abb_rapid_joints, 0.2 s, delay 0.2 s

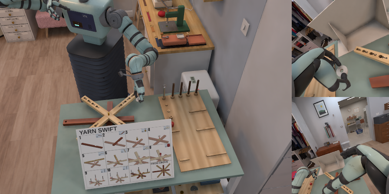R joints 109 56 -48 132 -135 73 -60, 342 72 499, -2 91 -42, 100 4 4, 81, tips 13 -10 103, 18 89 104, 3 90 105. L joints 22 58 15 97 69 -112 87, 493 547 165, 10 -9 -99, -63 -77 0, 13, tips 14 -21 91, 15 -56 92, 5 -38 53. Torso joints 253. Base. Camera 1385 941 1185, -65 -26 -72, -36 93 -1
T_ROB_R: MoveAbsJ [108.7,56.3,-48.1,131.9,-134.8,73.1,-60.4], vmax, fine, tool0;
T_ROB_R: g_MoveTo 80.6;
T_ROB_R: Set_thumb [12.6,-10.3,103.3];
T_ROB_R: Set_index [17.8,89.0,104.3];
T_ROB_R: Set_middle [3.4,89.6,105.3];
T_ROB_L: MoveAbsJ [22.1,57.7,14.6,97.1,69.4,-112.4,87.1], vmax, fine, tool0;
T_ROB_L: g_MoveTo 13.2;
T_ROB_L: Set_thumb [14.1,-21.0,91.0];
T_ROB_L: Set_index [14.6,-55.8,92.1];
T_ROB_L: Set_middle [5.3,-37.8,52.6];
Set_torso [252.9];
Set_base [0.0,0.0,0.0];

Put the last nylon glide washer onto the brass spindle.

T_ROB_R: MoveAbsJ [108.7,56.3,-48.2,131.9,-134.8,73.2,-60.4], vmax, fine, tool0;
T_ROB_L: MoveAbsJ [27.0,50.1,4.4,100.6,62.6,-110.5,93.5], vmax, fine, tool0;
T_ROB_L: g_MoveTo 0.0;
T_ROB_L: Set_thumb [13.9,-24.0,89.1];
T_ROB_L: Set_index [15.4,-50.7,90.1];
T_ROB_L: Set_middle [5.3,-37.3,53.2];
